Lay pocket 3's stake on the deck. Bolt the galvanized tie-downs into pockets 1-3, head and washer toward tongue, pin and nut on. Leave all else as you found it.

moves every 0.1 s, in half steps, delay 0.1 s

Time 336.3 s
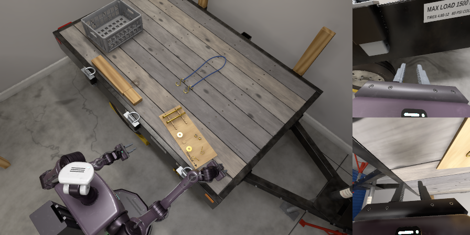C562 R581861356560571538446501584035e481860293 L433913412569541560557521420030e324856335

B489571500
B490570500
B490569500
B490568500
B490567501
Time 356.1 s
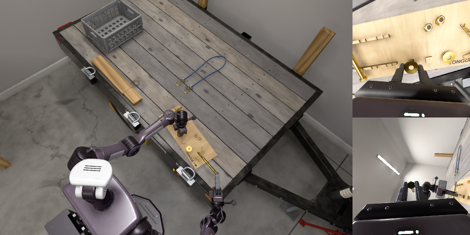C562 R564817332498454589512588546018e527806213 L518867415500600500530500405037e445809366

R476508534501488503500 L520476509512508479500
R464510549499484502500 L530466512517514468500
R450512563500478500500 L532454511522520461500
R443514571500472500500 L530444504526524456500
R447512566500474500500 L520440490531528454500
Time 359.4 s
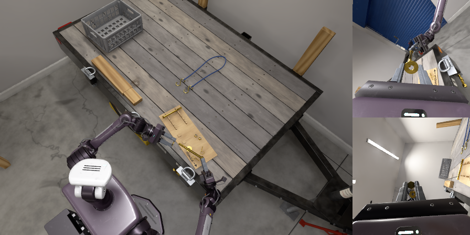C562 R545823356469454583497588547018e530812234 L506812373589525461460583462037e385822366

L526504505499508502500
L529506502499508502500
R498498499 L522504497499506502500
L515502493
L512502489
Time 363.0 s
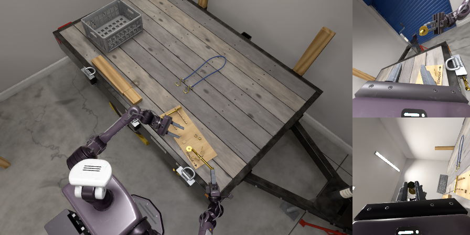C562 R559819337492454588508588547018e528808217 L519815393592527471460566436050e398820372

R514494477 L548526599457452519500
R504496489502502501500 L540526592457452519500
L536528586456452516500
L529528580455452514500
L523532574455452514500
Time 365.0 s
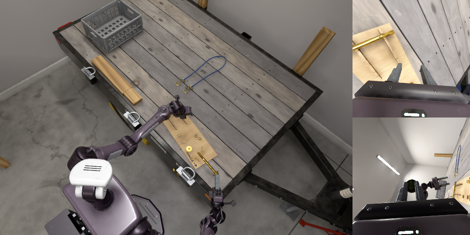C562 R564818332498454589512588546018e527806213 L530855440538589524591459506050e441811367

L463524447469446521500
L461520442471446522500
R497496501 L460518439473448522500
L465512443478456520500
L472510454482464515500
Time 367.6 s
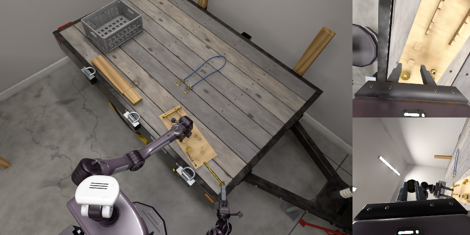C562 R572817315499454589513588546018e534806198 L525863400500600500565500576050e452812347

B486448499
B487452500
B489460500
B492471499
B495483499
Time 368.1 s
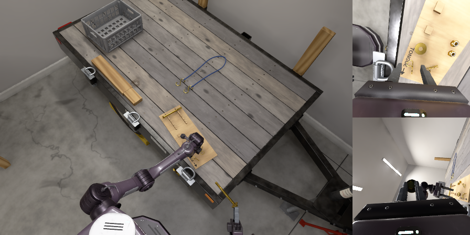C562 R585818289499454589513588546018e547806173 L538863376500600500565500576050e465812322

hold
hold
hold
L499498497
hold
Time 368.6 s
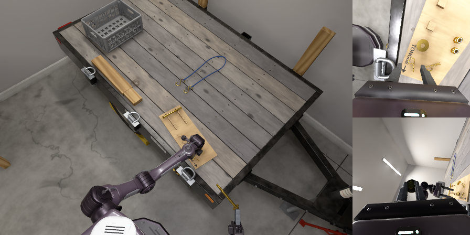C562 R585817289499454589513588546018e549806169 L538864375500600500565500576050e467812318

hold
hold
hold
L497510501500500500482
L497522501500498500500
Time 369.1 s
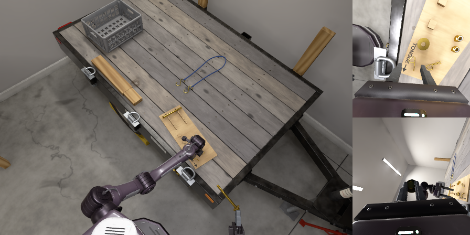C562 R586817288499454589513588546018e549806169 L539864374500600500565500576050e467812318

L497538501
L497550503501498498500
L497546503501498498500
L497534501
L498520499
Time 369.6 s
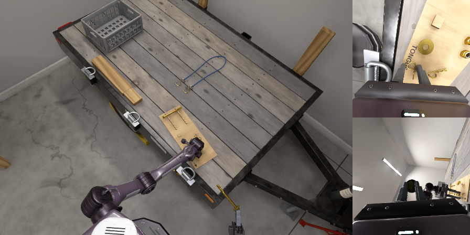C562 R586817288499454589513588546018e549806169 L539876374500600500564500577032e469811318

L496510499
hold
L496502501
hold
hold
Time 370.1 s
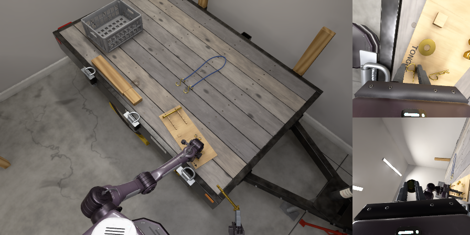C562 R586817287499454589513588546018e549806169 L539877374500600500564500577032e469811318

L496502499500500500468
hold
hold
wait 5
L496494501
L496484501
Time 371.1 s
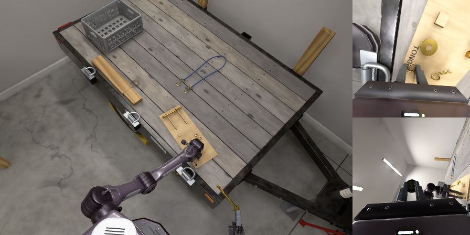C562 R586817287499454589513588546018e549806169 L539877374500600500564500577023e469811318

L496468501
L496460499
L496466499
L496478499
hold
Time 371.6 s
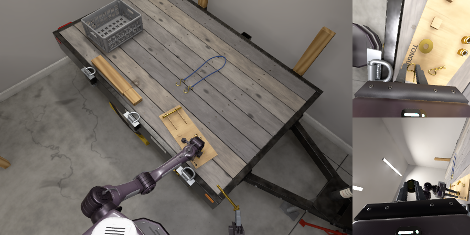C562 R586817288499454589513588546018e549806169 L539870374500600500564500577023e468812318

L497496501
hold
L496498499
hold
R496498499 L496498499
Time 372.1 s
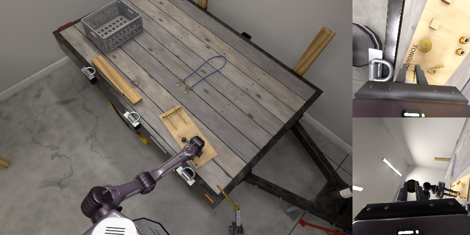C562 R586817288499454589513588546018e549806169 L539869374500600500564500577023e468812318

R491506501499500504500 L494494500501504498500
R482516502494500506500 L488492498503512497500
R467530503487500512500 L481486493508522494500
R454546505483500519500 L472478490513532492500
R440564507474498525500 L463470489517542489500
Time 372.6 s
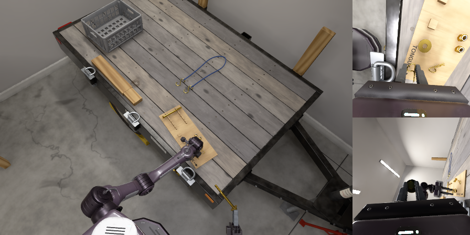C562 R582822288501459591508591541018e548805166 L537867374503600503571496571023e464816316

R427580509467496529500 L460468488520552486500
R421586508463494527500 L457470485525554483500
R418590510461492527500e505488493 L457472483530550481500
R419590508460492524500 L460476480534544476500
R421584507461490520500 L462482476538540471500
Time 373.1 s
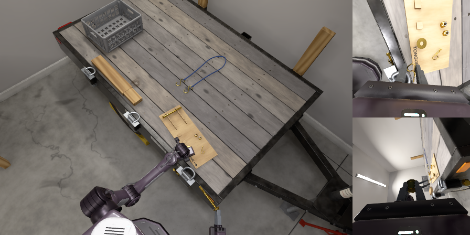C562 R563844290504491600483598509018e547802161 L526859370523595520592472528023e446829304

R431570504468490514500 L462486474543534468500e400524423
R446556502473490510500 L462486474545528467500e383512436
R461538501482492509500 L463488472548524466500
R478520503490496505500 L466490471550522467500
R489508502 L466490471552518467500
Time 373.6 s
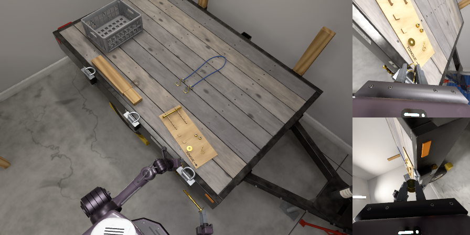C562 R547863291495521598471593479018e548802162 L516855363557570543581445481023e415834284

R496500501 L466490471555512468500
L464490470557506469500
L462492470559504472500
L462494470558500474500
L462494470558496474500
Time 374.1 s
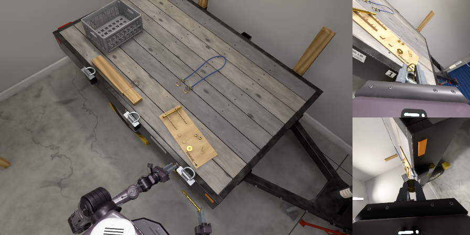C562 R545864292495523597471593476018e548802163 L507852354577522560561445442023e389824273

L461494467560492474500
R498498499 L459492467560490474500
L459492467559488476500
L459492465557484475500
L460492463557482475500
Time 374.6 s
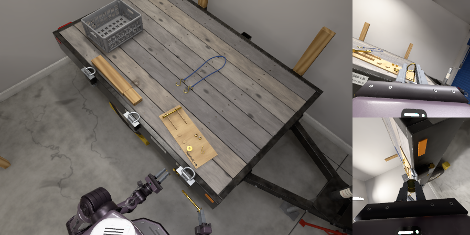C562 R545864292495523597471593476018e548802163 L496851345571469563556472422023e391824268

L462492463554482479500
L466494469545484482500
L472496476536488483500
L481496483525492488500
L487498489515494493500
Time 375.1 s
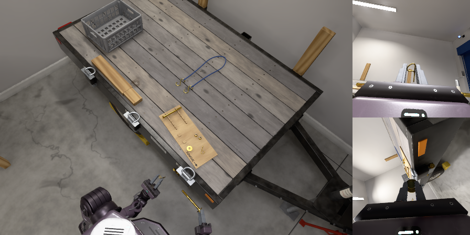C562 R545864292495523597471593476018e548802163 L487850336553431549565497424023e405829267

L493498495508498496500
L496498499503500499500
hold
hold
hold
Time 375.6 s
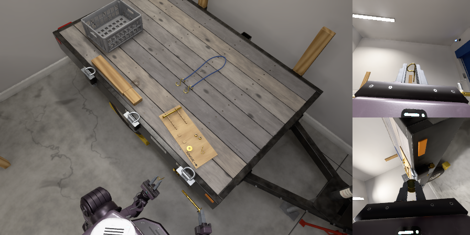C562 R545864292495523597471593476018e548802163 L485850334550426545567500426023e408830267

hold
L499498502
R499498502
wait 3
B500502500
B501507500
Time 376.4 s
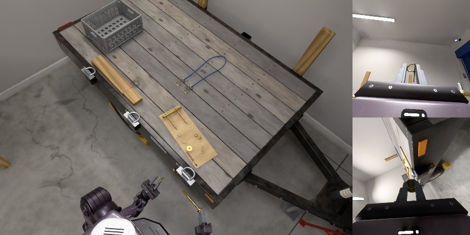C562 R546864292495523597471593477018e548802163 L485849334550426545567500426023e408830268

B502515500
B502524500
B502531500
B503538501
B504545501
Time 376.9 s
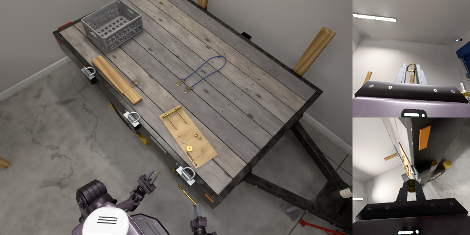C562 R538864302494523597471593476018e542803171 L478850344550426545567500426023e402830275

B505550501
B506555500
B506559501
B506563501
B506566501
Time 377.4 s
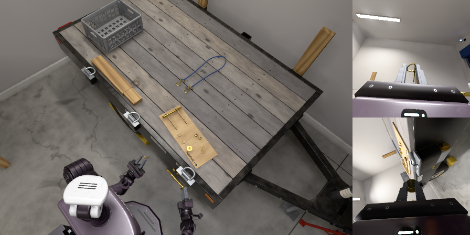C562 R520864326494523597471593476018e525802195 L459850369550426545567500426023e384830299

B506568501
B506568501
B506568501
B506568501
B506566501
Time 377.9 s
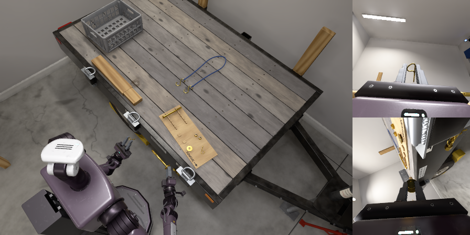C562 R496864357494523597471593476018e502802225 L436850399550426545567500426023e361830329

B506563501
B506559501
B505555500
B505550500
B504544501
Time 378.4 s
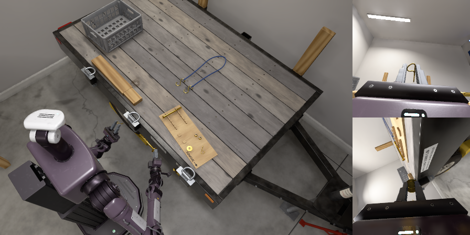C562 R476864384494523597471593476018e481802253 L415850426550426545568500426023e340830356

B504537501
B503530500
B502523500
B501516500
B501508500
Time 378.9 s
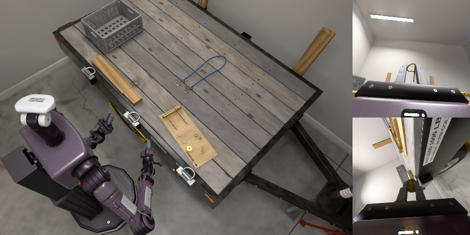C562 R464864399493523597471593476018e468802270 L403850441549426546568500426023e327830373

hold
R501498496
hold
hold
hold
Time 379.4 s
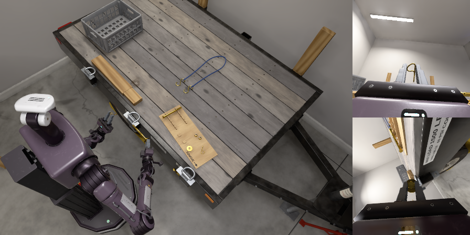C562 R465864399493523597471593476018e468802270 L404849441549426545568500426023e327830373

R497498501
R498506499e500508500 L498506499e502508501
R498516499e500520500 L498518499e502520501
R498528499e500532500 L498530499e500532500
R498538499e500540500 L498540499e502540501
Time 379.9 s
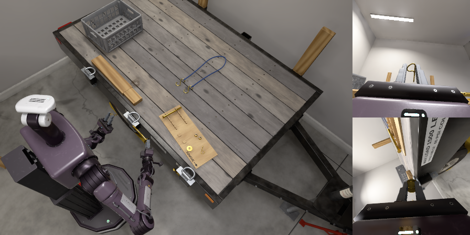C562 R464867399493523597471593476018e468804271 L403853441549426546568500426023e327832374

R498546499e499546504 L498548499e506544502
R497548501e497548503 L498550499e508544503
R497542501e497544501 L497542501e504542501
R498538499e500540500 L497538501e500540500
R498536499e500538500 L498538499e500540500
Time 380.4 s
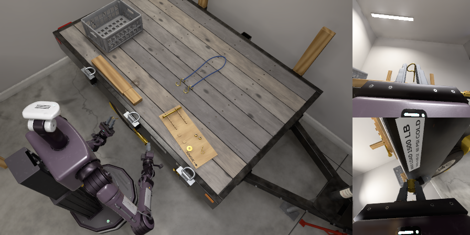C562 R464880399493523597471593476018e468817271 L403866441549426545568500426023e328844374

R498538499e500540500 L498540499e500540500
R498538499e500540500 L498540499e502540501
R498534499e500538500 L498536499e500540500
R500536500e500540500 L498538499e500540500
R500538500e500540500 L498538499e500540500
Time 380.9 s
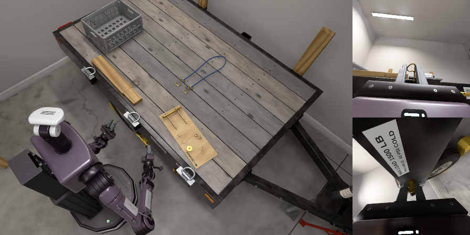C562 R464891399493523597471593476018e468828271 L404877441549426545568500426023e328855374

R498536499e500540500 L498538499e500540500
R498538499e500540500 L497538501e500540500
R498536499e500540500 L497538501e500540500
R497534501e501540498 L498536499e498540499
R498528499e501536496 L498528499e492538497
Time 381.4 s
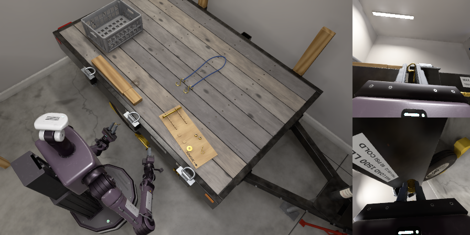C562 R464903399493523597471593476018e468839271 L403888441549426546568500427023e328866374

R498516499e501524496 L498518499e492528499
hold
hold
hold
hold
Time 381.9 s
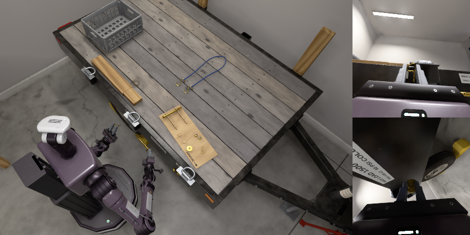C562 R464906399493523597471593476018e468844270 L403891441549426545568500426023e327872374

hold
R501498509 L508502507
R504498518499500502500 L518504515
R511498529499500504500 L532506524
R515498537499500504500 L541508529
R513498534499500504500 L536506525
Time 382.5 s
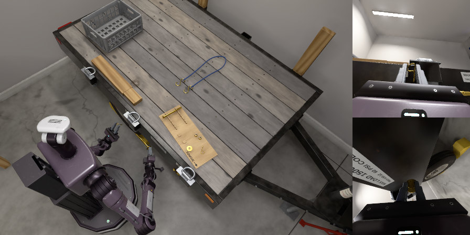C562 R466906403493524597470592475018e468846273 L408892444549426545568500426023e331873376

R507498522 L523504519
R501496509 L510502508
hold
hold
hold
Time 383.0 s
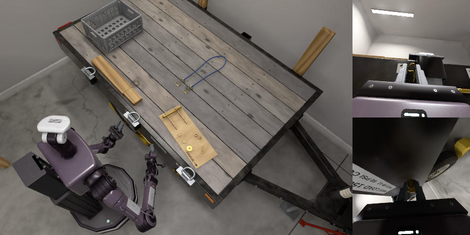C562 R468906408493525597469591474018e469848277 L414893449549426546568500427023e336875381

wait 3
R500498500 L499500497500498500500
hold
R498498499 L498500499500500500500
hold
hold
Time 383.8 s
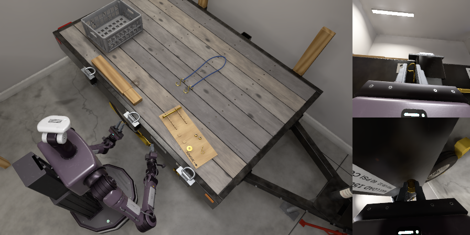C562 R468906408493525597469591474018e469848277 L414894448549426546568500427023e336875380

R494496506500496500500
R490496511
R489496513
R487498512
R490498509502498501500
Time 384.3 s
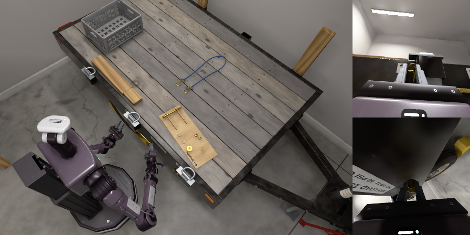C562 R467906410491525596469591473018e469849278 L414894448549426546568500427023e336875380

R494498506
hold
R496498501
hold
hold
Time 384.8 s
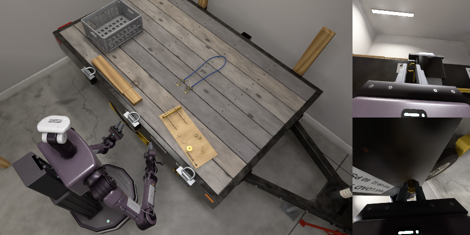C562 R465906412490525596469591474018e469850279 L414894448549426546568500427023e336875380

R492498506
R485498514
R474496525
R467496533500502500500
R470498532
